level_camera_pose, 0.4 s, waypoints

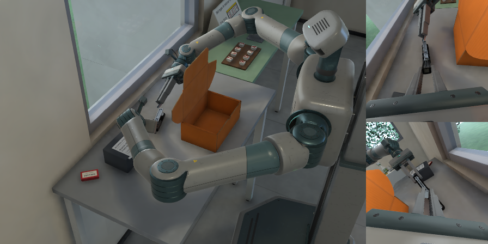R -91 1145 1441, -43 35 -83, -57 61 55, 12. L -131 1160 1289, 17 71 68, 97 0 -25, 26. Base. Camera 1236, 0 66 75, 100 0 0
R477786610457535417443561555012 L467790572517571568597500475026 B500500500

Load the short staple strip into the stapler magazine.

R479786617461541418500590545010 L467790572517572568597500475021
